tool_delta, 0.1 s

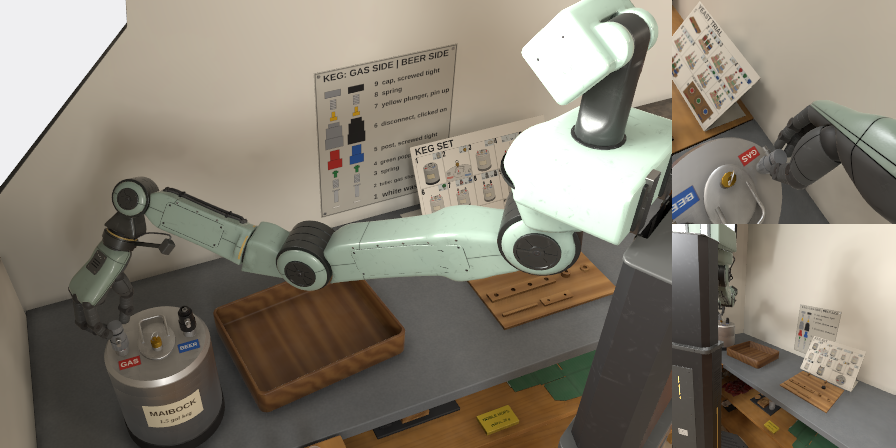R -461 1033 957, 0 100 0, -71 0 -71, 22, tips 20 32 149, 31 74 150, 8 72 150, -13 49 80. Base. Camera 2115, -2 64 77, 100 3 0

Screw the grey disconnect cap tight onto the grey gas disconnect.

R500499500500500516484t501513497i499493499m500498498r500500496 B500500500
